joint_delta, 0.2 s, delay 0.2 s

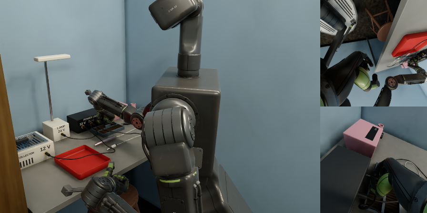R joints 39 24 10 59 -22 -92 105, 525 -567 21, 32 -7 -95, -54 -83 -12, 0, tips 18 35 107, 19 54 108, 7 45 63, -10 43 55, -22 42 51. L joints -16 13 -17 130 65 -79 128, 261 -32 98, 11 -97 19, 12 21 97, 14, tips 17 -27 106, 17 -67 107, 7 -44 74, -10 -41 66, -22 -39 59. Torso joints 426. Base. Camera -28 733 624, 16 -93 -33, -98 -18 2

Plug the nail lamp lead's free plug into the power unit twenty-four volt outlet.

R523503495460498519504500t503525483i505478483m500500500r500500500l501499501 L500500500500500500500501t500501500i500500500m500500500r500500500l500500500 B500500500
